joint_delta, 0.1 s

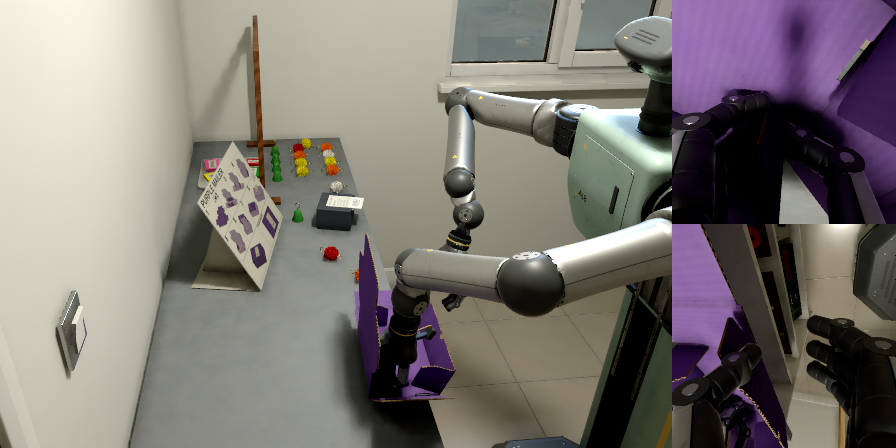R joints 87 61 -122 135 -41 -36 -29, 382 -188 43, 31 24 -92, -95 12 -29, 39, tips 0 -29 145, 23 28 147, 0 27 147, -23 28 146. L joints 86 18 -112 86 -63 -7 89, 557 74 21, 12 -2 -99, -35 93 -6, 0, tips 0 -1 141, 23 -21 145, 0 -15 146, -23 -19 146. Torso joints 757. Base. Camera 804 1051 981, -11 -86 -49, -99 12 1

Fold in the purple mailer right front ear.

R514465527449473555523501t500500500i500500500m500500500r500500500 L490482491469497508492500t500492496i500501502m500517494r500499500 T498 B500500500
